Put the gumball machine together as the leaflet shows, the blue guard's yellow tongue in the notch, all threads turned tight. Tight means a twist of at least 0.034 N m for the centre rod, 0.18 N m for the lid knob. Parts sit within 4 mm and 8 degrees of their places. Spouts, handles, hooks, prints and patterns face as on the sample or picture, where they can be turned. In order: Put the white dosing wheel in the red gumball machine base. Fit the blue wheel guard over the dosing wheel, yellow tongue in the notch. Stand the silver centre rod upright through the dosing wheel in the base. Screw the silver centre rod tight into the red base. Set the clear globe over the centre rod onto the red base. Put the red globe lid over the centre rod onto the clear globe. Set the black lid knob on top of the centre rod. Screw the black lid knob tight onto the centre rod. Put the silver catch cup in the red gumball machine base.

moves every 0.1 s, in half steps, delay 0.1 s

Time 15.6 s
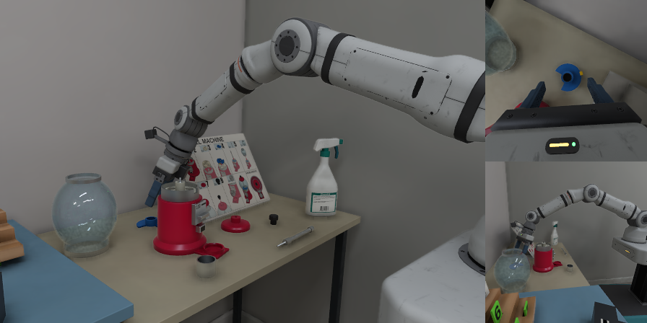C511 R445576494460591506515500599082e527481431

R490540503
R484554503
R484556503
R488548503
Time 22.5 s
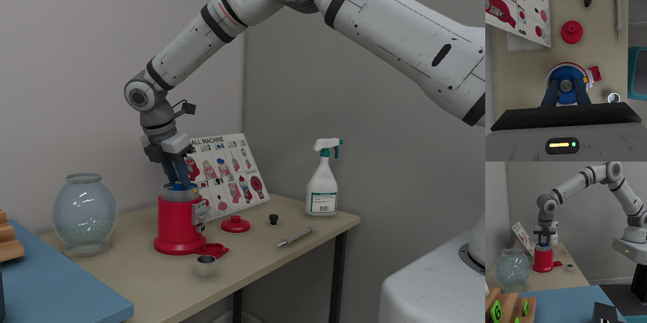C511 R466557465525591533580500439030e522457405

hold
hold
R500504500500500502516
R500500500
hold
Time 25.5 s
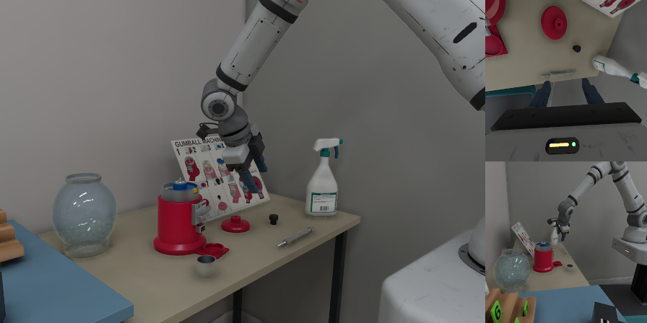C511 R513555470540582541525447581060e540439406

R546532506478444467500
R546534508478446467500
R544534508476446467500
R544536510476446469500
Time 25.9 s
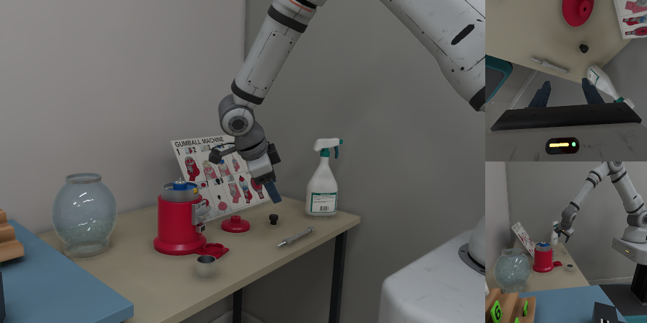C511 R523562471542579544480460590060e541441409

R541538512476444469500
R541538512478446467500
R539542514480450469500
R537548516481456473500
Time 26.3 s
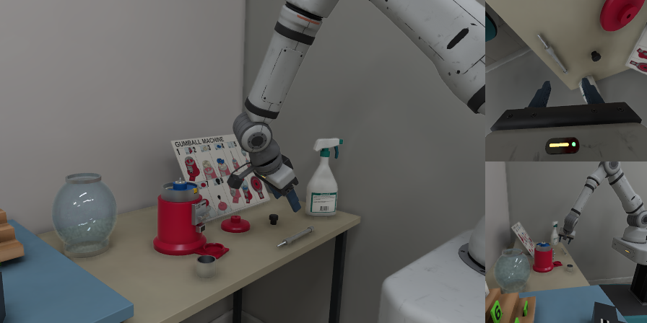C511 R531569474542578547441484579060e541443413

R529546518489472483500
R521538515494488492500
R510520509
R502506502500498500500
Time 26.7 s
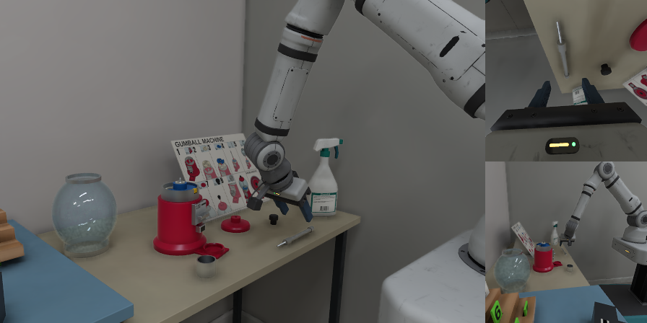C511 R537578477542577549424500565060e541449419

hold
hold
hold
R508518506500500500466
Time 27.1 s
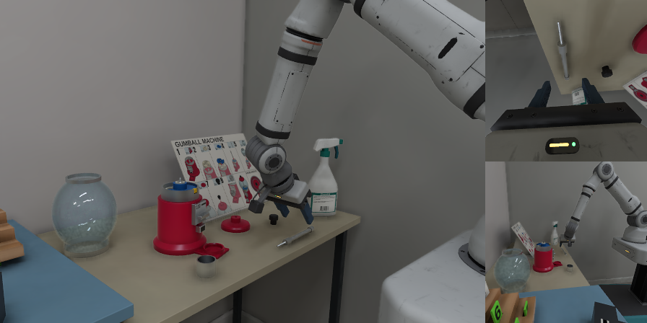C511 R538579477541577549423500564060e540449420

R513538513
R517554519
R515552521
R513544517
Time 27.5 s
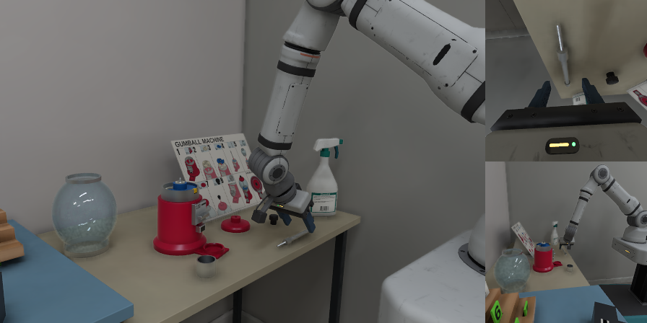C511 R540587480542577549423500564060e539454424

R509532513500498500500
R506516506
hold
R500506506
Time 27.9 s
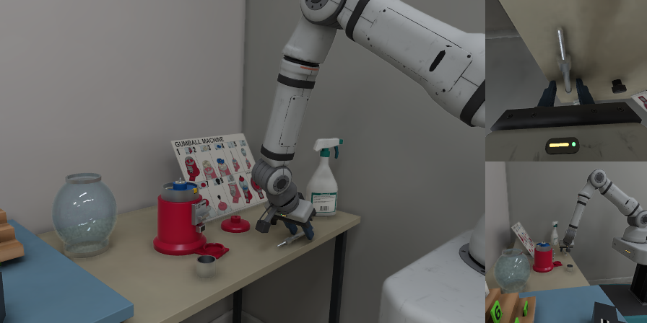C511 R542592481542577549423501564034e539459428

hold
hold
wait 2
R500506506502500502473
hold
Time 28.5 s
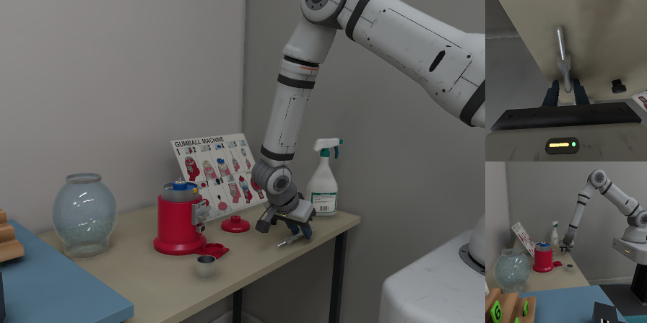C511 R542592481542577549423501564027e539459428

hold
hold
hold
hold
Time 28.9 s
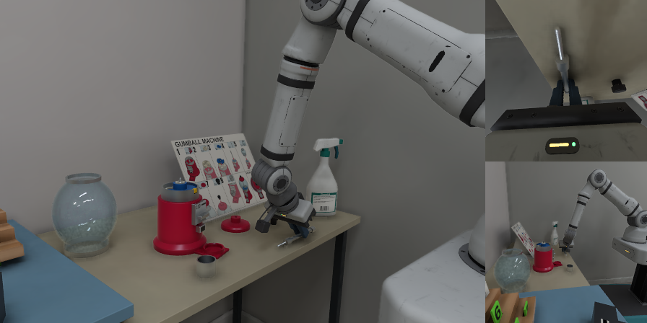C511 R542592482542576549423500564009e539459428

R500496502
R498478502
R490450497496500504500
R475426489488502507500
R457418484479504511500
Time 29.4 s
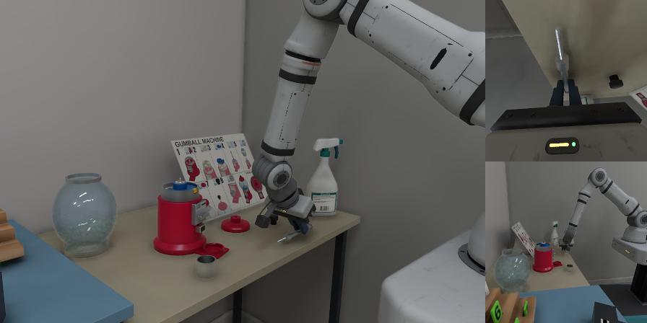C511 R541588482541577549423500564009e541456426

R447420479473506515500
R441424477467508518500
R439426475465508522500
R433426475462508528500
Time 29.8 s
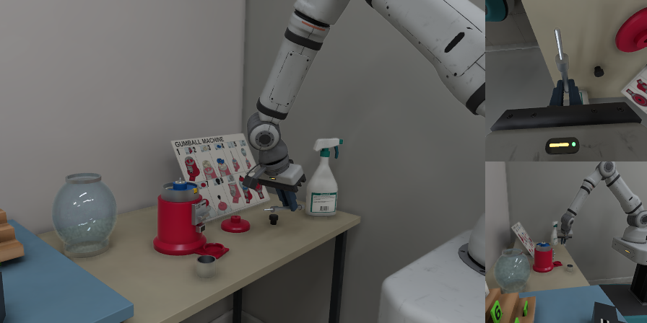C511 R532572478535588533426504567009e546443418

R423426474460508532500
R411428475456508538500
R399432475454508544500
R391438476453508550500
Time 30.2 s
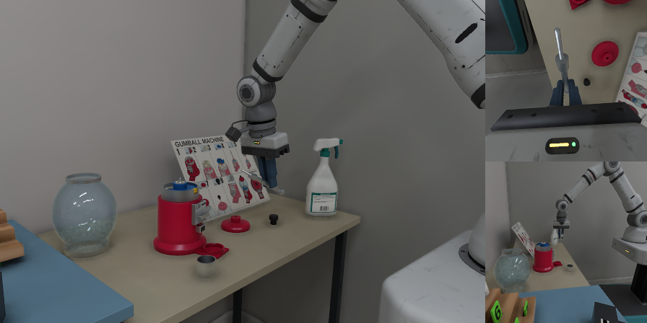C511 R517557473516598507428507569009e552438415

R389444476455506552500
R391452478455506554500
R395456479457508554500
R399458481457508556500
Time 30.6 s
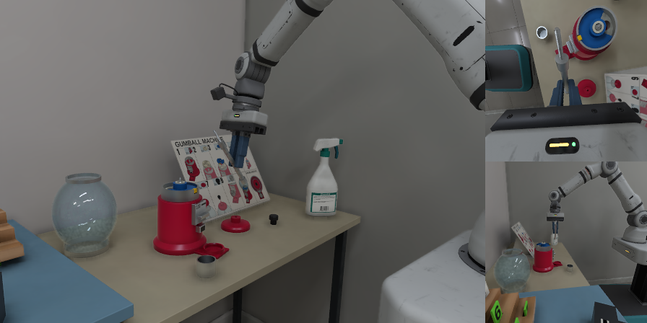C511 R495545469482596477430504571009e553440419

R401460481457508554500
R407464483463506548500
R417472486472504535500
R436486489483502521500
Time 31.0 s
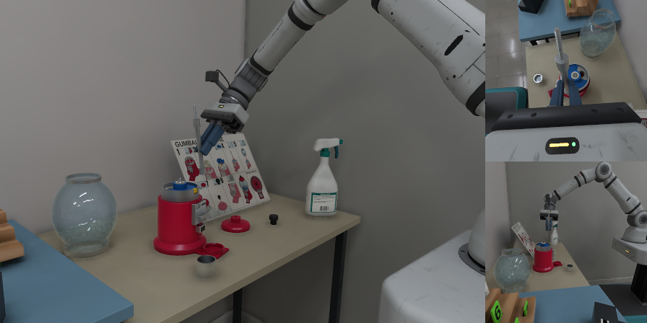C511 R475537465449574455433500574009e551447425

R462506494491502510500
R482512497
hold
hold
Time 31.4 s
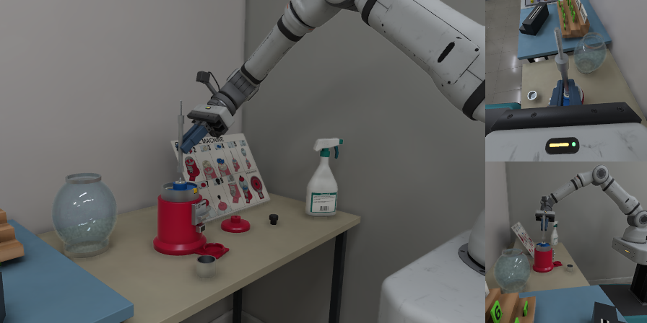C511 R466537464442565450434499575009e547452428

hold
R502502500
R502504498
R504506498
R504506498
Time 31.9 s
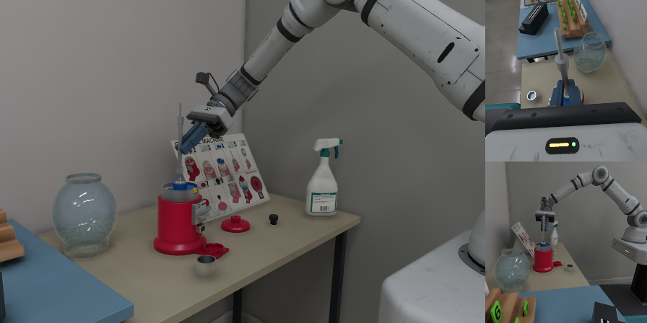C511 R466537464442565451434499575009e547452428

R502508500
R500510500
R500512500
R502510500
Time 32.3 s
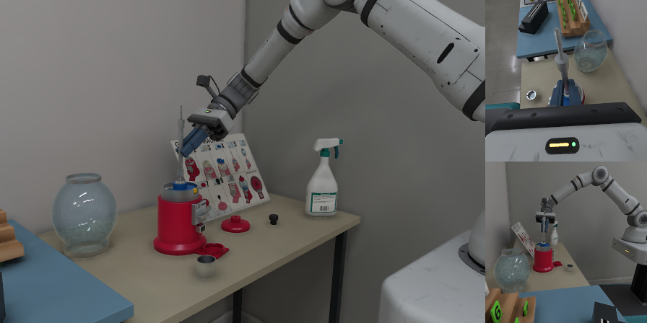C511 R466539463442565451434499575009e547452428

R502510500
R500512500
R500512500
hold
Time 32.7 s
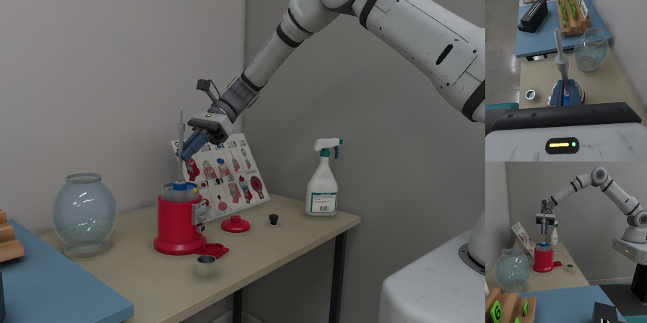C511 R466542463442565450434499575009e546454429

hold
R502502498500500500523
R502500498
hold
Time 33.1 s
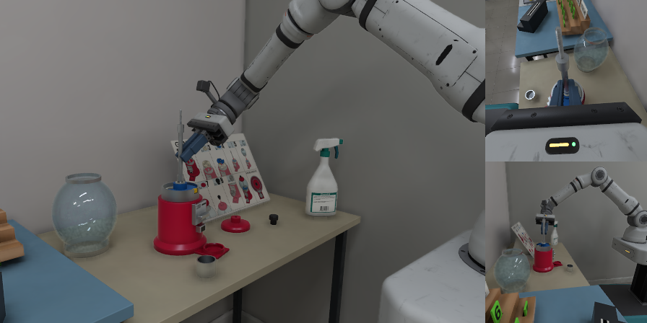C511 R466542463442564450434499576010e546454429

hold
hold
hold
R500496500500484500500
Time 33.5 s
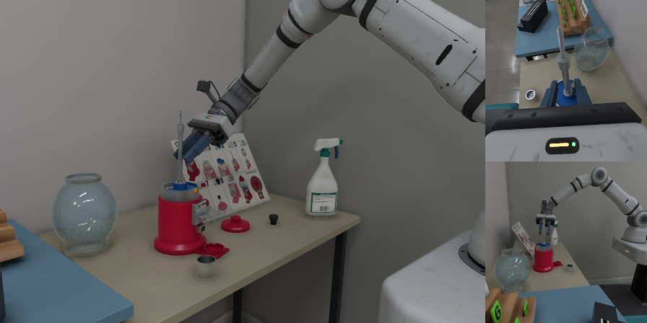C511 R466542463442564450434499576032e546454429

R500488500500466498500
R500472502502448494500
R500454500511438491500
R502444500529430485500
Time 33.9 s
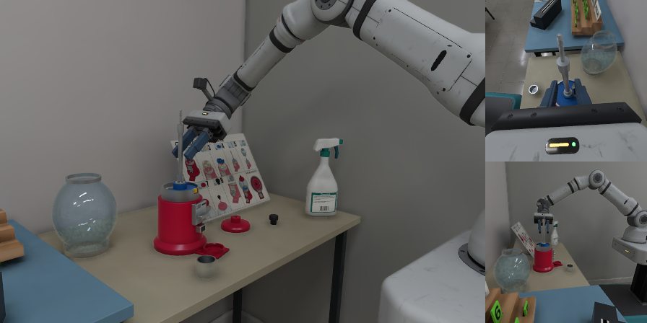C511 R466539464454565440421500561032e543460431

R500446498545428484500
R500462498559430485500
R500480498565434489500
R500494498568434500500
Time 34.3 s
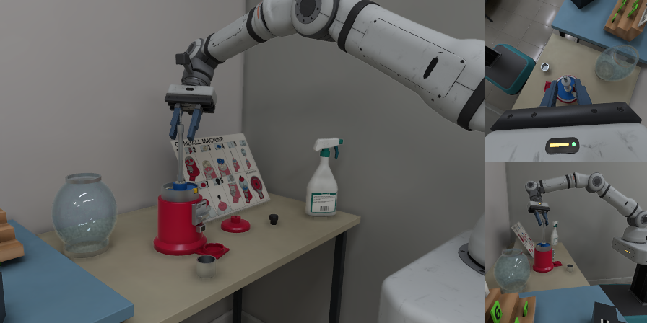C511 R466529464491584447401499516032e534464427

R500498500566432507500
R502498500556432511500
R500498500543436512500
R500500500526448509500
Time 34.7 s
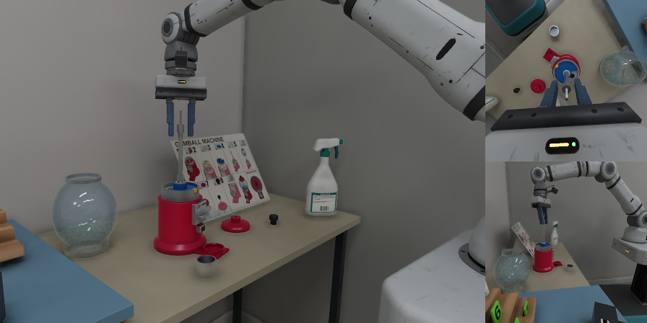C511 R466528464503599488405499469032e534449413

R500500500512462507500
R500502500502480502500
R500500500
R502498500500500500500
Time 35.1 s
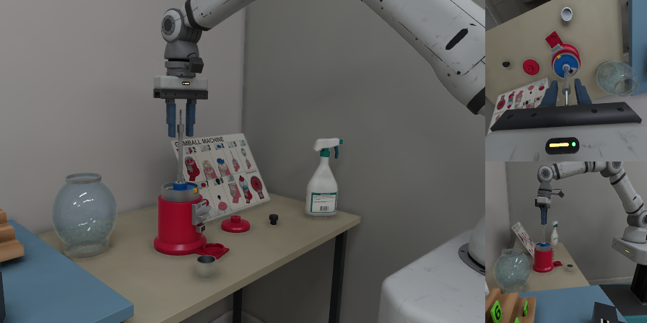C511 R466529464500600500418500443032e537444408

R500498500
hold
hold
R502500500500500500477
R502500500500506500500
